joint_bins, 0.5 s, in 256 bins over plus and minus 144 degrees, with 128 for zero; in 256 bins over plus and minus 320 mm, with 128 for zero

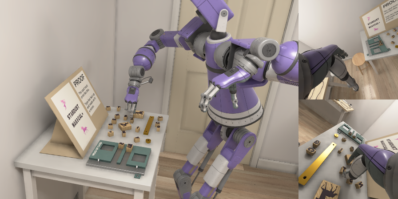R joints 67 78 -83 120 76 -29 -20, 353 -224 54, 0 0 -100, 53 85 0, 21, tips 15 22 125, 15 71 126, 7 44 74, -10 41 66. L joints 109 122 -60 141 105 -71 13, 269 359 363, 0 0 -100, -98 17 0, 96, tips 15 12 123, 21 -106 124, 4 -106 125, -13 -107 122. Torso joints 476. Base. Camera 824 1068 747, -36 -84 -40, -93 36 8

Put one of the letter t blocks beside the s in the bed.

126 126 127 125 127 131 127 45 128 130 128 128 126 128 128 128 128 128 128 128 128 128 128 128 128 128 128 255 128 128 128 128 128 128 128 128 128 128 128 128 128 128 128 128
